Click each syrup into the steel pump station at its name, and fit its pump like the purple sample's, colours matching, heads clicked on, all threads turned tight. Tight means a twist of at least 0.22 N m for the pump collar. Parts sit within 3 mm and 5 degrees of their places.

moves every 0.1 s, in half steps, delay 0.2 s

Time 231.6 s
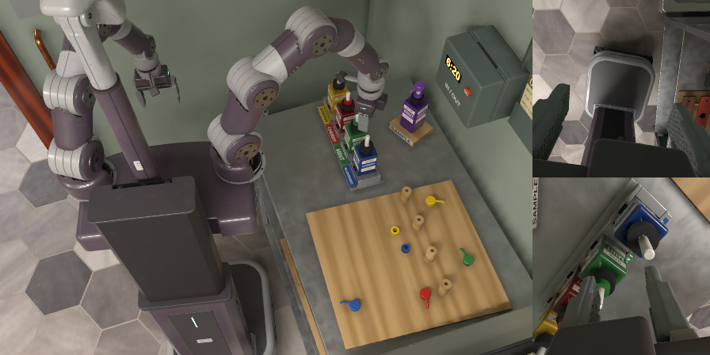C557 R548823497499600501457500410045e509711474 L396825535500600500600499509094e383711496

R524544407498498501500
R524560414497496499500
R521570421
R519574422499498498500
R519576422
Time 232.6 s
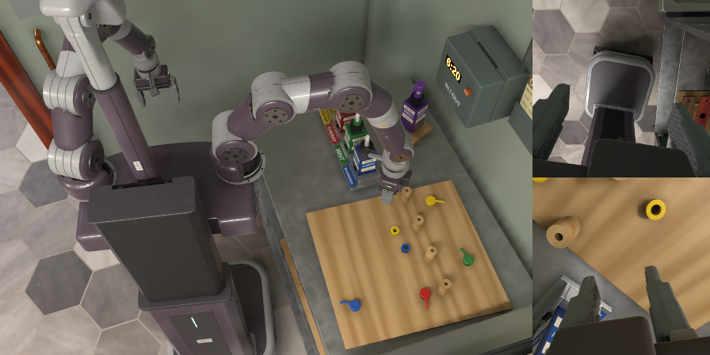C557 R561853454499600501462500408045e529735451 L396825535500600500600499509094e383711496

R512548449
R507528468
R503512485
hold
R497500499
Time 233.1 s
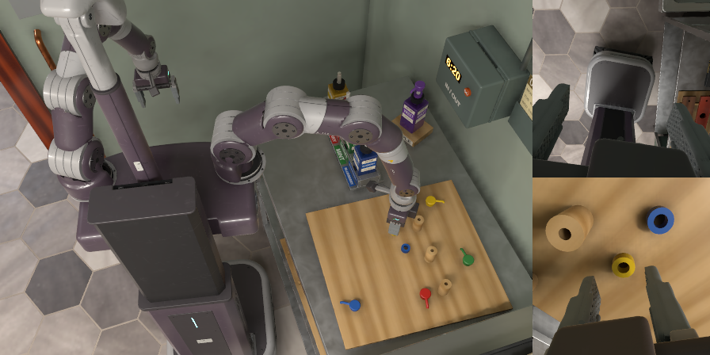C557 R565866442500600501463501407045e533746444 L396825535500600501600500509094e383711496

hold
hold
hold
R498510501
R498522501
R498528501
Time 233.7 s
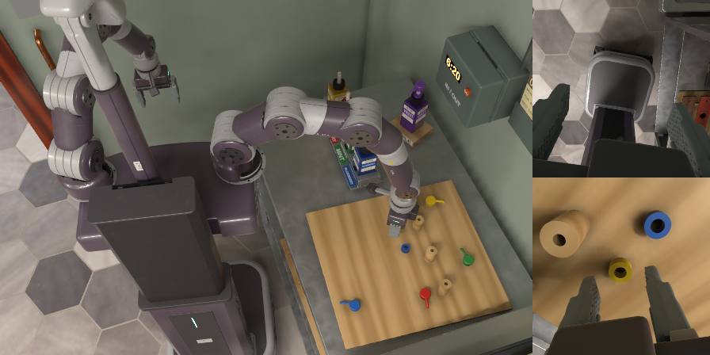C557 R565866441500600500463500407045e533747444 L396825535500600500600500509094e383711496

R500528500
R499524498
R497516499
R497506499
hold
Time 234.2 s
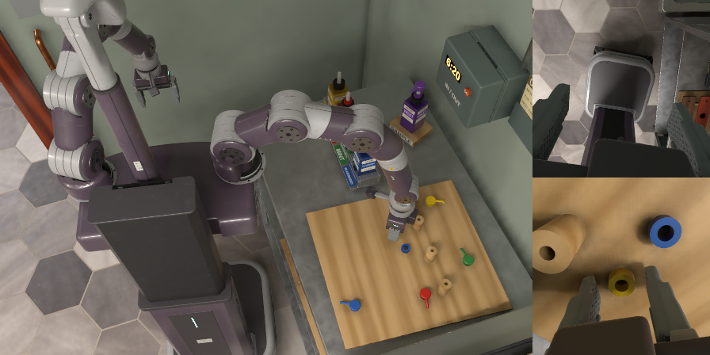C557 R565873442500600500463500407045e534753444 L396825535500600500600500509094e383711496

hold
R500498500500498500476
hold
R499498498500500500500
R497498499
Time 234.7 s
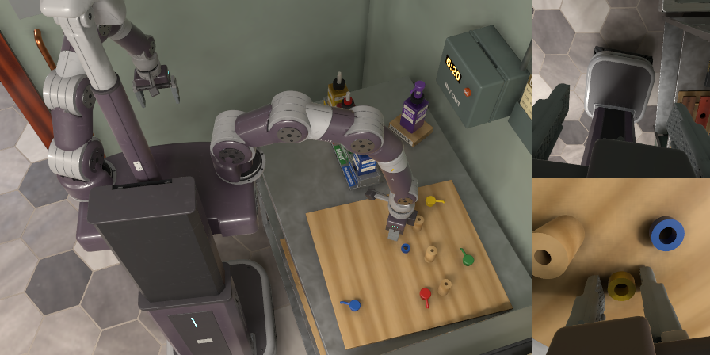C557 R565874442500600500464500407024e534753444 L396825535500600500600500509094e383711496

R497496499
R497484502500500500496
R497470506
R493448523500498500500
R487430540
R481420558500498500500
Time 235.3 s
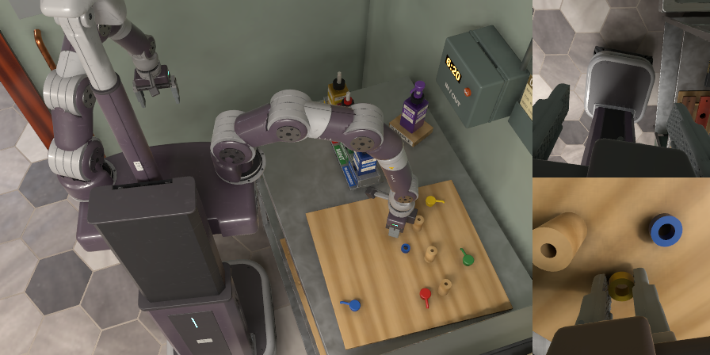C557 R565870443500600500463500407024e533748445 L396825535500600500600500509094e383711496

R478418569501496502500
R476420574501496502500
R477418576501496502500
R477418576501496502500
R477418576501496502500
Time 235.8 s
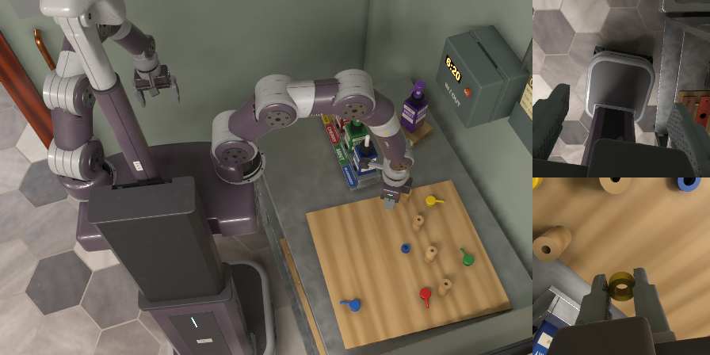C557 R560850459500600500466500406025e526729457 L396825535500600500600500509094e383711496

R477420576501496502500
R476420577501496502500
R475428580501496502500
R475438584501496502500
R473458592501494502500
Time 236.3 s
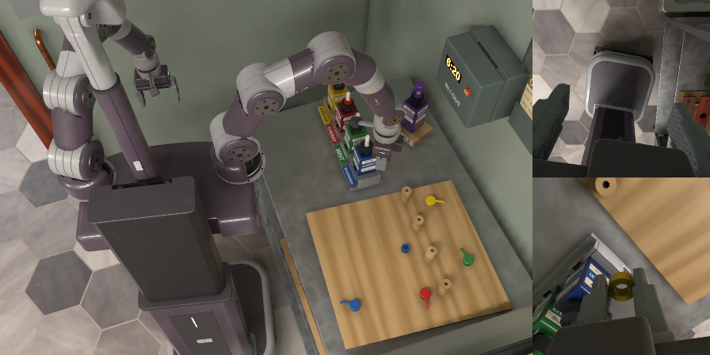C557 R554830478500600500470500405024e514714468 L396825535500600500600500509094e383711496

R469472602503494501500
R468486607503494501500
R468490607503494501500
R468492607500494500500
R468492607500494500500
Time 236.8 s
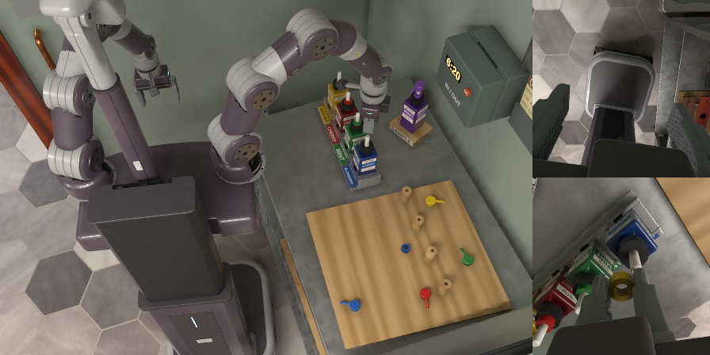C557 R546822503500600500474499403024e507712480 L396825535500600500600500509094e384711496

R468492607503494501500
R467492610503494501500
R467492610503494501500
R469492609
R469492602503496501500
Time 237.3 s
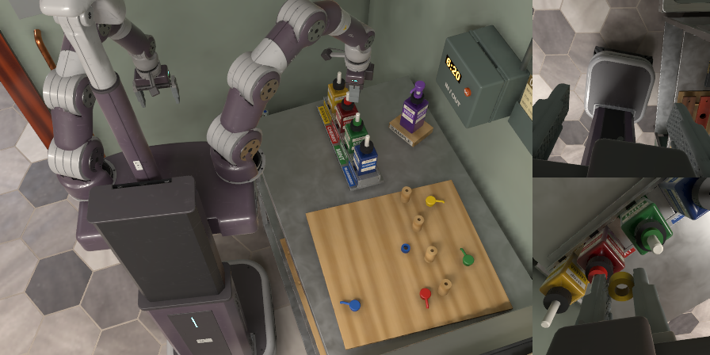C557 R538820531499600499479499402024e502717495 L396825535500600500600500509094e384711496

R470494594502494499500
R478494569
R485496546
R493496520
hold
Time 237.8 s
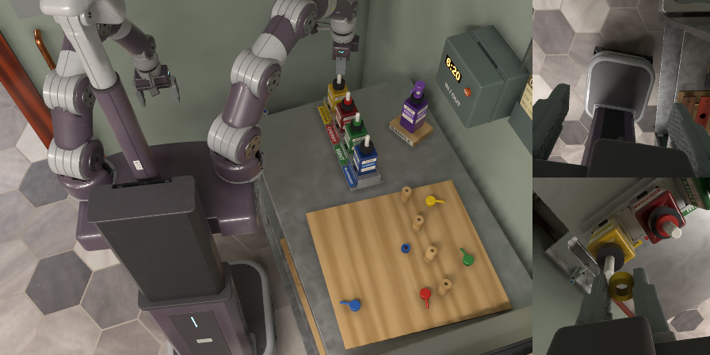C557 R531819554500600499483499401024e499724506 L396825535500600500600500509094e384710496

hold
hold
R497498499
hold
R497504499
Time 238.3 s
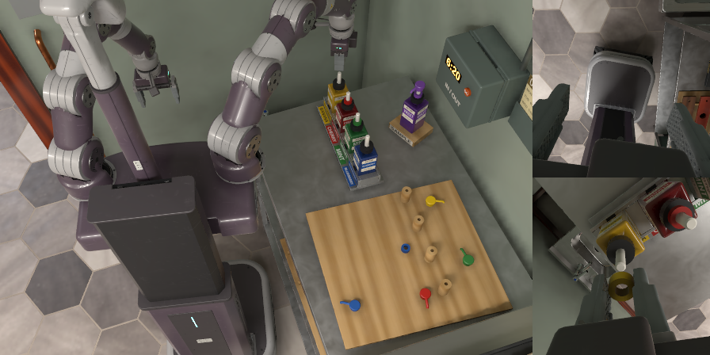C557 R531819555500600500483500401024e499724506 L396825535500600500600500509094e384710496

R499514498
R501524497
R501530497
R499528498
R496524498
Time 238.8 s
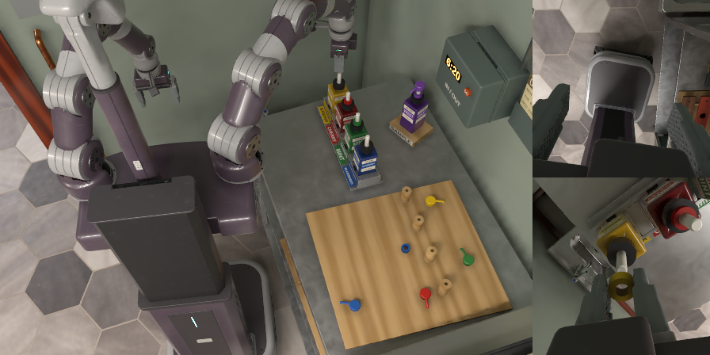C557 R531823555499600500483499401024e500727507 L396825535500600500600500509094e384710496

R496524498
R499530498
R499536498
R497536499
R496528498
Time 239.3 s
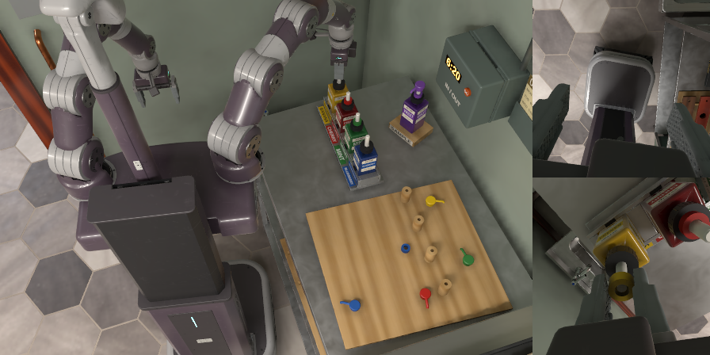C557 R531831555500600499483499401024e501732509 L396825535500600500600500509094e383710496

R497518499
R499508498
hold
hold
hold
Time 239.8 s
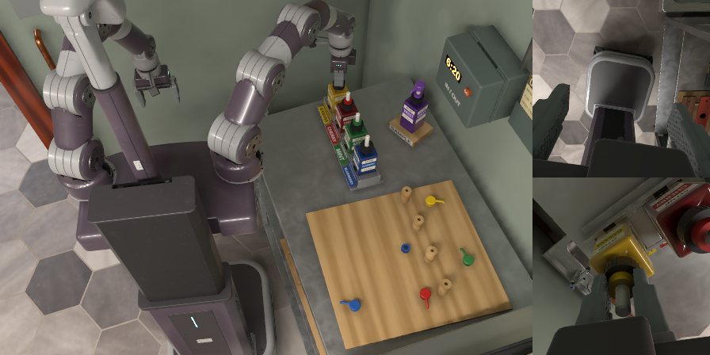C557 R531837555500600500483500401024e502735510 L396825535500600500600500509094e383710496

hold
hold
R498498497
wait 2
R498498497500498500521
hold
R499498498500500500500
hold
R499490498
